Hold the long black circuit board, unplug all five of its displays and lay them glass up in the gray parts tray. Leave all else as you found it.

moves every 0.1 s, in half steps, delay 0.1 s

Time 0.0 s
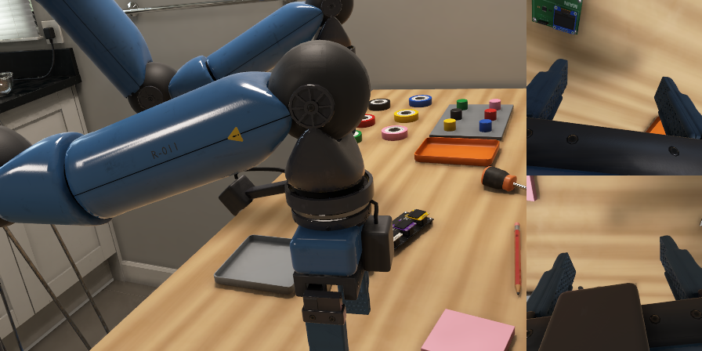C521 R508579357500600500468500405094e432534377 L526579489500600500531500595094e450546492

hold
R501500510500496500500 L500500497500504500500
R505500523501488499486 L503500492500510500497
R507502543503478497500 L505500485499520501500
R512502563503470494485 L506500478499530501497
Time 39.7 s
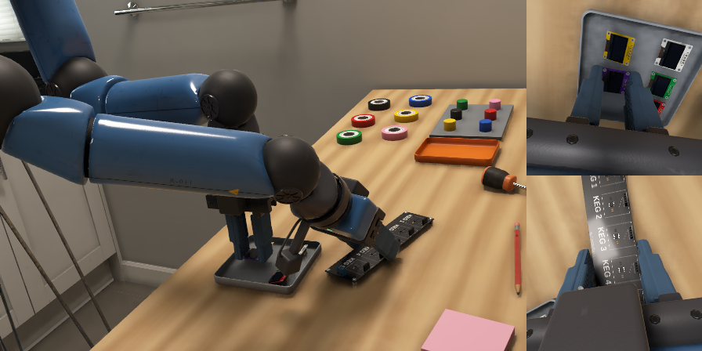C521 R528598431547576545570500428049e428521397 L485598433500600500590500456026e422538483

L500504500
R500500500
hold
hold
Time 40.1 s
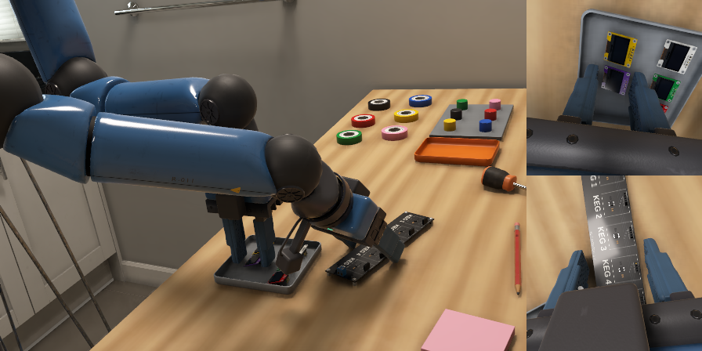C521 R528598431546576545570500428062e428521397 L485599433500600500590500456035e421538483

L500500500
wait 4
L497500500
L497498500
L497498500
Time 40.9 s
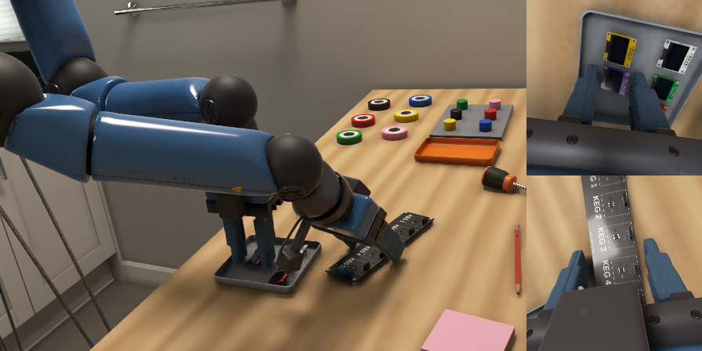C521 R528598431546577545570500428062e428521397 L484599433500600500590500456035e421538483

hold
hold
R500498500 L500498500
R500484500 L500486500
R497466497499500499507 L500468503500500500518
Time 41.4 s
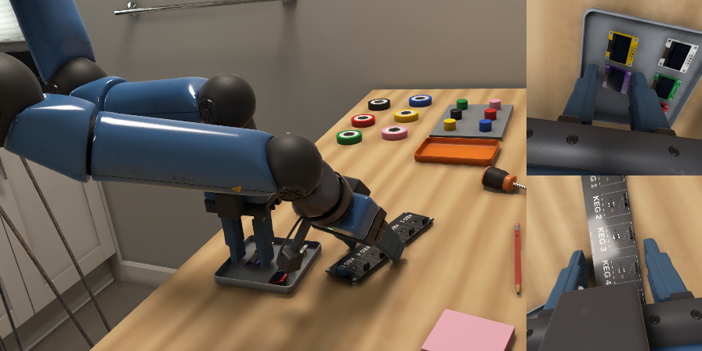C521 R528598431546577545570500428062e428521397 L484598433500600500590500456035e421538483

R493444487500502500500 L498448518499496496500
R487430474500504500530 L498436535496492493540
R477430456500506500500 L494438552493486490540
R469438441500510500532 L493442565493484487536
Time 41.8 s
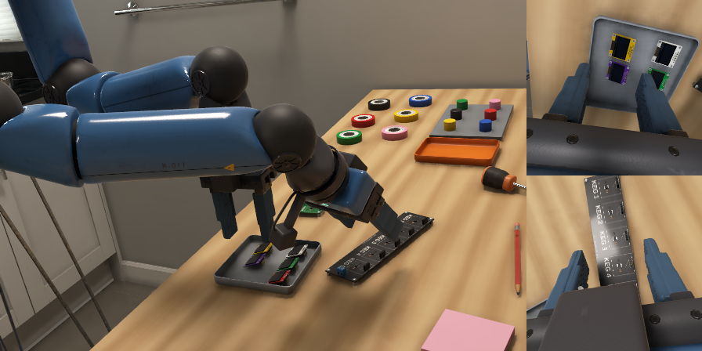C521 R527587428547577544569500427062e421526395 L484588437503600498591497459057e418538485

R469444438500510500500 L494446566495484489500
R473450443500510500500 L497450561493484490500
R483460459 L499462542494488494500
R491470476500504500500 L499472523497494497500
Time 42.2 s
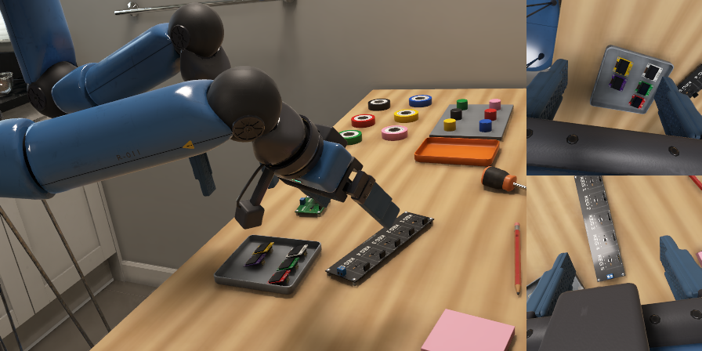C521 R520574415550577540563500422094e411531391 L483576451512599493595486471093e409539493

R496484490 L500486508
L501496501
hold
hold
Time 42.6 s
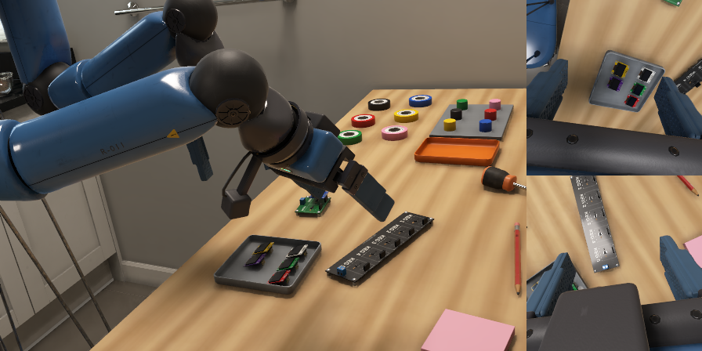C521 R519570412551577539561500421094e410532391 L483572454513599492595485473093e407539494

hold
hold
hold
hold
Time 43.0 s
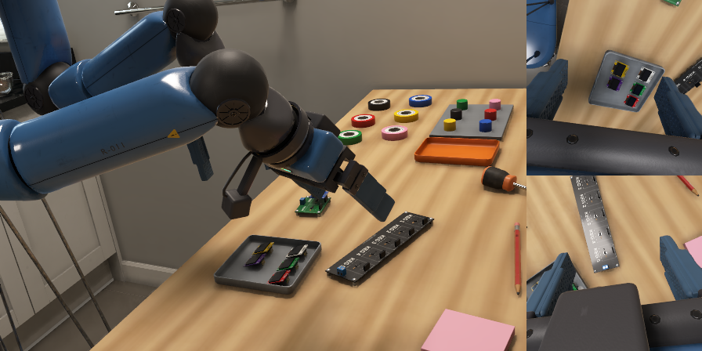C521 R519570412551577539561500421094e410532391 L483572454513599493595485473093e408539493

hold
hold
hold
hold
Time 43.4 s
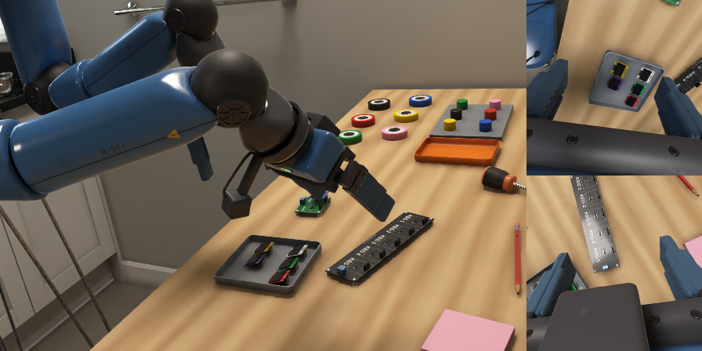C521 R519570412551577539561500421094e410532391 L483572454513599493595485473093e408539493

done
